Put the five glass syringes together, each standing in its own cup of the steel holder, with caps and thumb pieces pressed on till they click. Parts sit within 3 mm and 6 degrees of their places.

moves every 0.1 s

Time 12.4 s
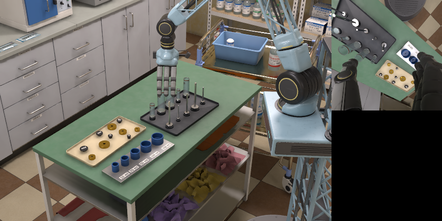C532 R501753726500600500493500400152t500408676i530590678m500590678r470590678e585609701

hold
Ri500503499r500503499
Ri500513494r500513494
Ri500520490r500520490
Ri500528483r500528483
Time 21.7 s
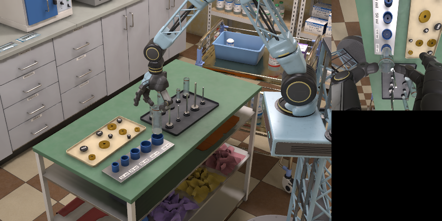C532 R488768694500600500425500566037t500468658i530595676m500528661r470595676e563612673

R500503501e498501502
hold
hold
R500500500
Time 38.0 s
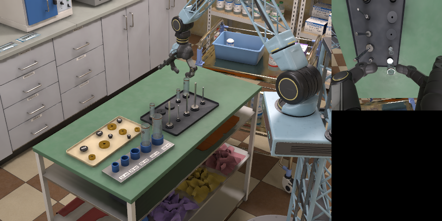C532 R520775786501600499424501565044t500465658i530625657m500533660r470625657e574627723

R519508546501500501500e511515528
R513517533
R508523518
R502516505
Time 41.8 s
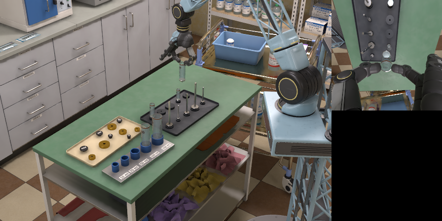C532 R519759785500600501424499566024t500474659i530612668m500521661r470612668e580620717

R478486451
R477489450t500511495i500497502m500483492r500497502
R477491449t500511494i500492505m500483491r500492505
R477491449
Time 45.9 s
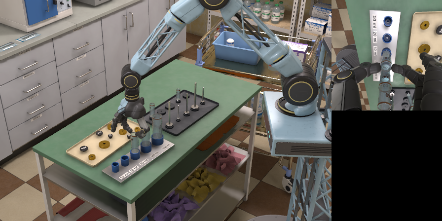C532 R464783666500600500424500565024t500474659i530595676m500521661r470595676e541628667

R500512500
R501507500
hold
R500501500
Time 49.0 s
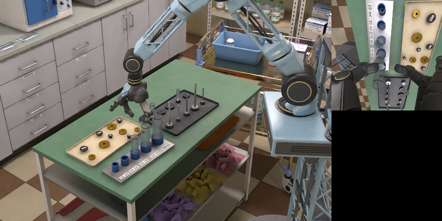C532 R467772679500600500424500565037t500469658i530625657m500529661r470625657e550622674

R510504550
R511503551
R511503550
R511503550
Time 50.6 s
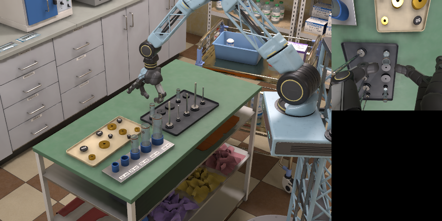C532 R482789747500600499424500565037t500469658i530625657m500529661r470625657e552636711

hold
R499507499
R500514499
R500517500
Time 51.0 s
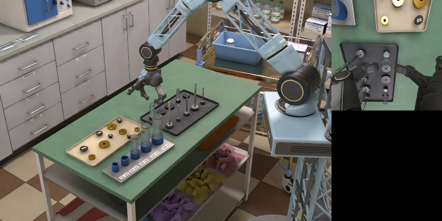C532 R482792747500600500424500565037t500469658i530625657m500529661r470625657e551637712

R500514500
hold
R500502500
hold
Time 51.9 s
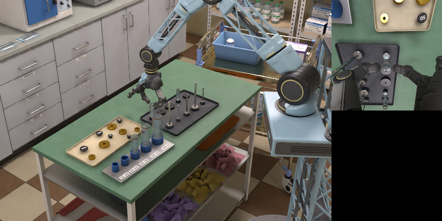C532 R482796748500600500424500565029t500472658i530625657m500525661r470625657e549639713

Rm500494500
Rt500503499m500494499
Rt500503499m500494499
Rt500504500m500495500
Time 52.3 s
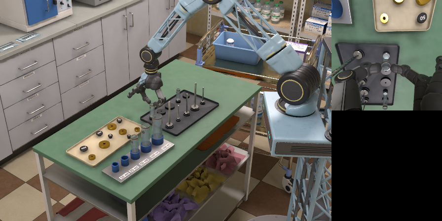C532 R482796748500600500424500565019t500475658i530625657m500518660r470625657e549639713

Rt500504500m500495500
Rt500501499i500499501m500497499r500499501
Rt500502498i500496503m500495497r500496503
R501500500t500504497i500495504m500493496r500495504
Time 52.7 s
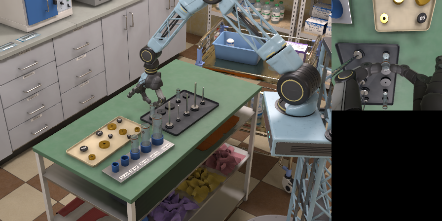C532 R482796748500600500424500565018t500476659i530623658m500517660r470623658e549639713

R501499500i500495504r500495504
R500498500t500506498i500496503m500493497r500496503
R500495499t500506497i500496504m500492496r500496504
R500483499i500495504m500491496r500495504
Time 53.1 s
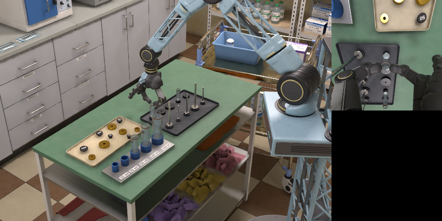C532 R482795748500600500424500565018t500476659i530618662m500517660r470618662e550639712

R499471498t500507496i500494504m500490495r500494504
R497461491i500492505m500489495r500492505
R495457481t500508496i500493505r500493505
R491463469m500488494
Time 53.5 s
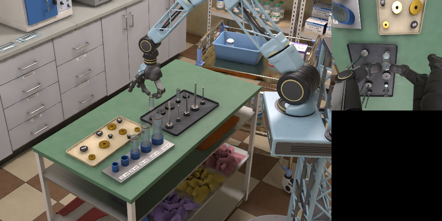C532 R481780744500600500424500565017t500476659i530610668m500517660r470610668e555630706

R488473459i500494504m500487493r500494504
R486483453t500509495i500493504m500486493r500493504e500488475
R485487451e498491476
R485487451t500510495i500495503m500485492r500495503e497492476
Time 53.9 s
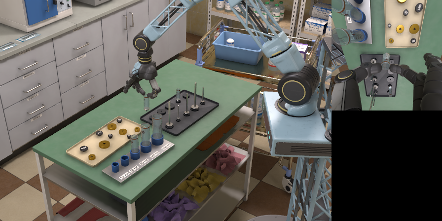C532 R475771725500600500424500566017t500476659i530603672m500517661r470603672e556624695

R485488450t500511494i500495502m500484491r500495502e497493475
R485488450i500495502r500495502e497494475
R486488450i500495502r500495502e497495476
R486487451e497495477
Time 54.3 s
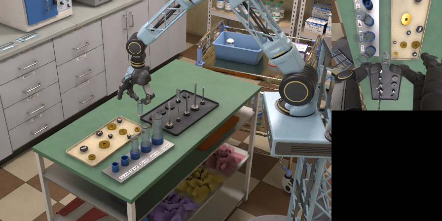C532 R469766706500600500424500565017t500476659i530598675m500517660r470598675e554621684

R485487451e497496477
R485487450e496497478
R486488450e496499478
R485490451e495500478
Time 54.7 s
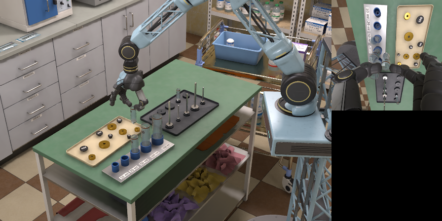C532 R462760682500600500424500565017t500476659i530596675m500517660r470596675e553619674

R485493452e493502479
R486501454e490505481
R488510457e487509483
R490522466
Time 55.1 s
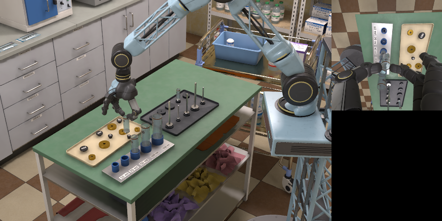C532 R456760662500600500424500565017t500476659i530596675m500517660r470596675e549622665

R493531476
R495535486
R498534492
R500526497
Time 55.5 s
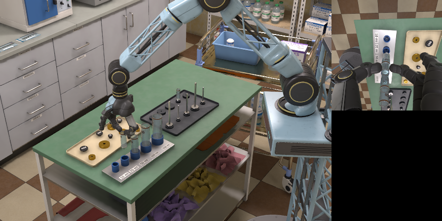C532 R454775654500600500424500565017t500476659i530596675m500517660r470596675e540629662

R500518499
R500512500
R500510500
hold
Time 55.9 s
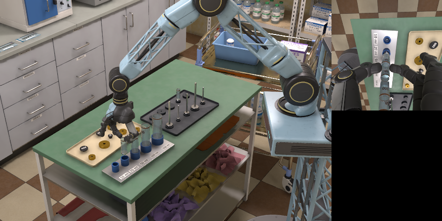C532 R453781654500600500424500565017t500476659i530596675m500517660r470596675e537632662

hold
hold
hold
R500508501
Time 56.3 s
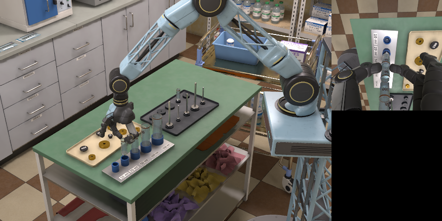C532 R454782654500600500424500565017t500476659i530596675m500517660r470596675e537632662

R501515502
R500515502
R500511501
R500511500
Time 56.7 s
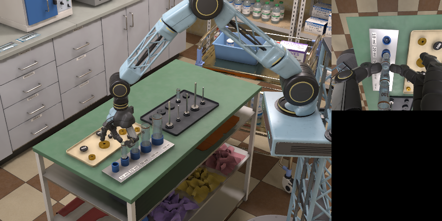C532 R453787654500600500424500565017t500476659i530596675m500517660r470596675e535635662

R500513500
R500513500
R500511500
R500507500
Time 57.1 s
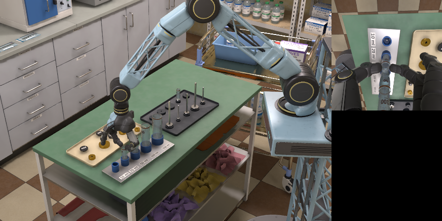C532 R454793654500600500424500565017t500476659i530596675m500517661r470596675e532638662

hold
hold
R500502500500500499500t500506497m500491496
Rt500500501m500499500
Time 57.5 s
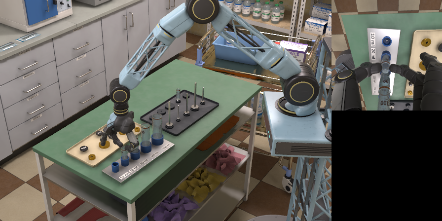C532 R454793654500600500424500565017t500476659i530596675m500517660r470596675e532639662

Rt500499500m500501500
Rt500499500
Rt500498500m500502500
Rt500498500m500502500
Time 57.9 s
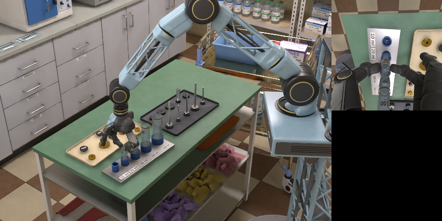C532 R453793654501600500424501565020t500475659i530596675m500518660r470596675e531639662

Rt500494500i500502499m500506501r500502499
Rt500494499i500514493m500510500r500514493
Rt500497500i500520488m500507500r500520488
Rt500500499i500519488m500503499r500519488
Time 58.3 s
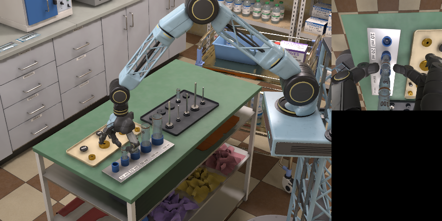C532 R454794654501600500424501565033t500470658i530607670m500526660r470607670e531639662

Rt500502500i500514490r500514490
Ri500510493r500510493
Ri500507495r500507495
Rt500501500i500504497r500504497
hold
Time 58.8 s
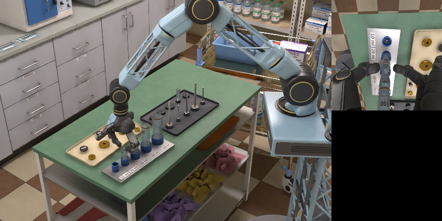C532 R454794654501600500424501565031t500472658i530624658m500526660r470624658e531639662

hold
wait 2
R501490501
R501473501
R503459506
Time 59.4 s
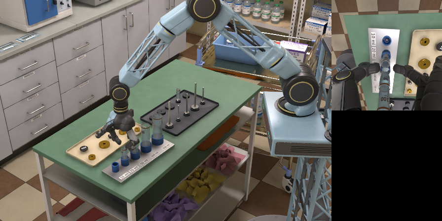C532 R454791654501600500424501565031t500472658i530624657m500526660r470624657e534636662

R508455516
R513464530e525476518
R519480542e521482524
R522493549e517488526
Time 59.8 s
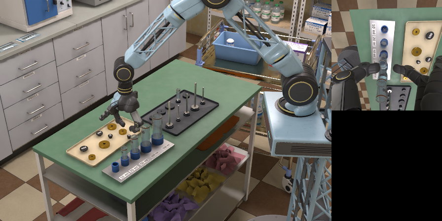C532 R458774664500600500424500565031t500472658i530624657m500526660r470624657e544626668

R523499550
R523500550
R523500551
R523501551
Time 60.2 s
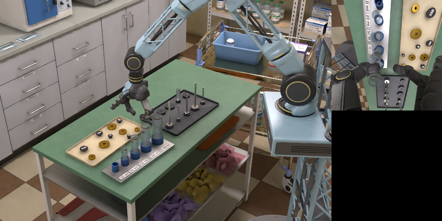C532 R468773685500600500424501565031t500472658i530624657m500526660r470624657e551622679

R523500551
R523500550
R523500550
R523501550
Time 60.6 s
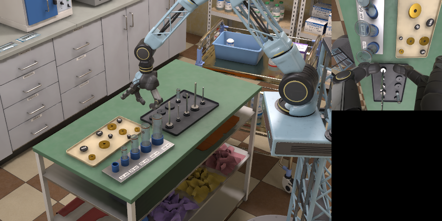C532 R479773710500600499424501565031t500472658i530624657m500526660r470624657e556621689

R523501551e515499526
R523500551
R523500551
R523501550
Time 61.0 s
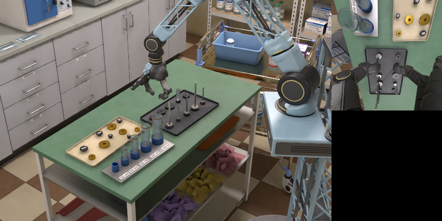C532 R489774732501600499424501565031t500472658i530624657m500526660r470624657e562621700

R523501550
R524500551
R524500551
R523501550
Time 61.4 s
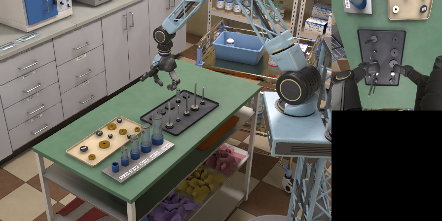C532 R498774751501600499424501565031t500472658i530624657m500526660r470624657e568623710

R522501550501500501500
R523502550
R523505550e513510528
R521515546
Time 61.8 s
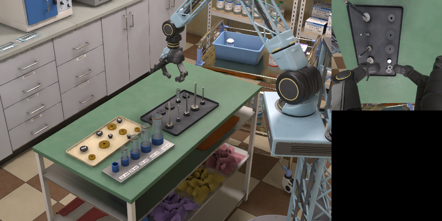C532 R509775775500600500424500565031t500472658i530624657m500526660r470624657e573626721

R517528539
R512536526
R506536513
R502526505
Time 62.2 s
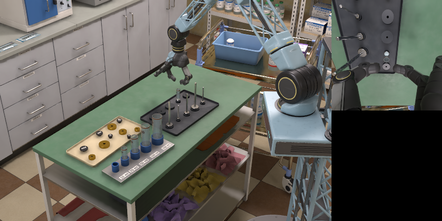C532 R515789788500600499424500565031t500472658i530624657m500526660r470624657e572636732

R501512500
R500502499
hold
hold
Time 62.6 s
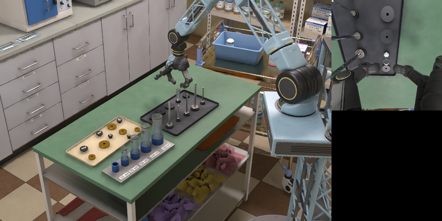C532 R515792788500600500424500565031t500472658i530624657m500526660r470624657e571637733

R500507500
R501514500
R500516500
R500513500
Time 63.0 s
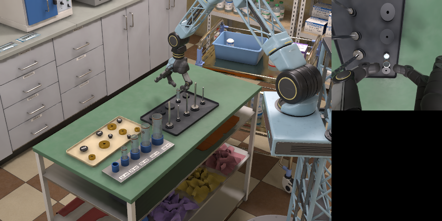C532 R515797788500600500424500565031t500472658i530624657m500526660r470624657e570640735

R500507500
hold
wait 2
Rt500503500m500497500
Rt500505500m500495500
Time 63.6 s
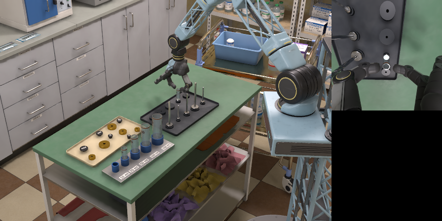C532 R515799788500600500424500565031t500472658i530624657m500526660r470624657e569641735

hold
Rt500504500m500495500
Rt500503500m500495500
Rt500503500
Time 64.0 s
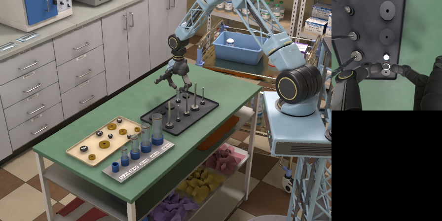C532 R515799788500600500424500565020t500477658i530624657m500520660r470624657e569641735

Rt500503499m500495500
Rt500504499m500495500
Rt500504500
Rt500499500m500499500
Rt500503498i500498501m500494497r500498501
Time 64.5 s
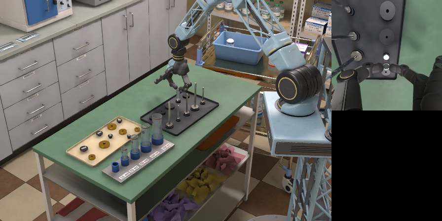C532 R515798788500600500424500565013t500480658i530624657m500516661r470624657e569641735

Rt500506496i500495505m500488493r500495505
Rt500509495i500493506m500485491r500493506
Ri500492506r500492506
Rt500510494i500492506m500484491r500492506
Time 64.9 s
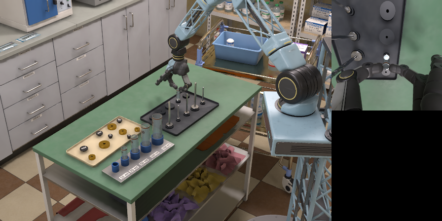C532 R515798788500600500424500565013t500479658i530616664m500515660r470616664e569641735

R500499500i500492506r500492506
R500498500i500492505r500492505
R500497500i500492505r500492505
R500490499i500492505r500492505
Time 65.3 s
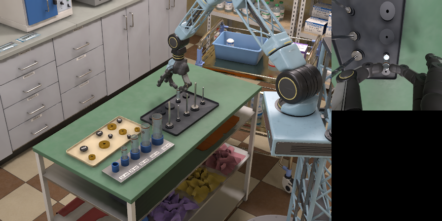C532 R515798788500600500424500565013t500479658i530607670m500515660r470607670e569641735

R500476499i500492505r500492505
R497463494i500492504r500492504
R493456484i500496502r500496502
R486460471i500497501r500497501
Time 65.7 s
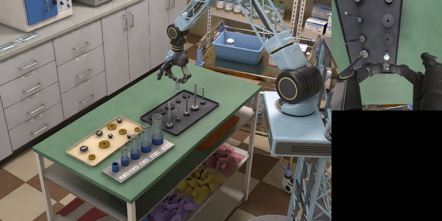C532 R514784785500600500424499565013t500479658i530598675m500515660r470598675e573632729

R480471460i500497501r500497501
R477483453
R476488451e492488475
R476490451e492490476
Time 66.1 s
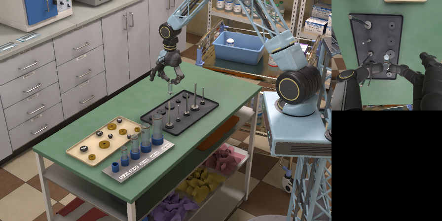C532 R503774763500600501424499565013t500479658i530596676m500515660r470596676e571624716

R476490450e491491475
R475491449
R476490450
R476490450
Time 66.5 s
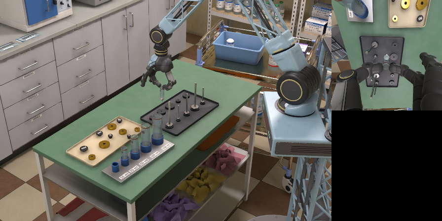C532 R493770742500600501424500565013t500479658i530595676m500515660r470595676e567620704

R475490450
R476491450
R476491451
R476490451
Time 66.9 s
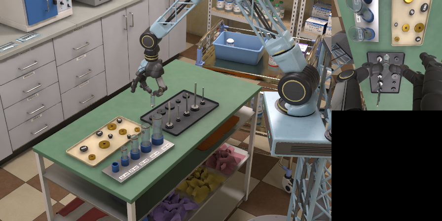C532 R482766720500600500424500565013t500479658i530595676m500515660r470595676e563618693

R476490450499500500500
R476490450
R476490450e492500481
R476490450
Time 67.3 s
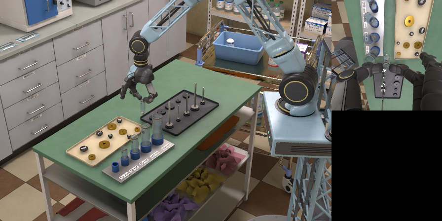C532 R471762698500600500424500566013t500479658i530595676m500515660r470595676e559617683

R476490451
R476490451
R476490450
R476490450
